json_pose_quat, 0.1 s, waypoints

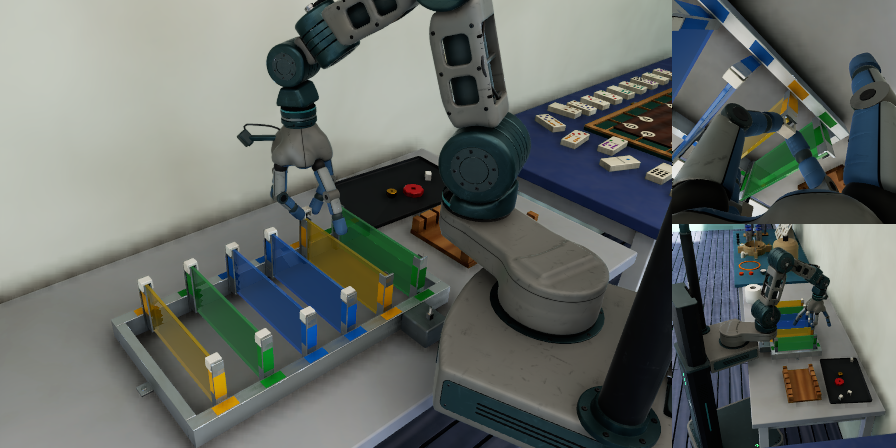R 498 -56 125, -11 4 -99, -37 -93 0, 11, tips 0 -14 156, 98 0 156, 0 16 157, -98 0 156. Base. Camera 0 741 692, 40 -74 -54, -87 -49 2
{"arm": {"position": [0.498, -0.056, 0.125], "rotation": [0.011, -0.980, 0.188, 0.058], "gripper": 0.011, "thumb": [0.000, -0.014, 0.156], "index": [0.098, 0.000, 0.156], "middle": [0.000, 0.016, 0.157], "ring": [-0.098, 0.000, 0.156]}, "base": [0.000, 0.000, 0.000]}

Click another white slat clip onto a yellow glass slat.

{"arm": {"position": [0.498, -0.056, 0.119], "rotation": [0.013, -0.975, 0.216, 0.057], "gripper": 0.000, "thumb": [0.000, 0.006, 0.143], "middle": [0.000, -0.021, 0.129]}}
